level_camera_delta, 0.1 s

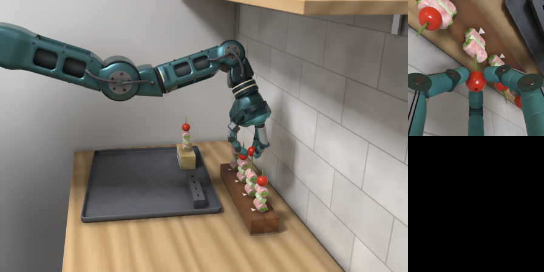R 127 412 1018, 11 97 22, -52 -13 84, 22, tips 0 -19 152, 16 9 153, -17 10 152. Base. Camera 587, 0 35 94, 100 -1 0

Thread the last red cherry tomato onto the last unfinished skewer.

R501524501500500500485t500503499i496496497m506497497 B500500500
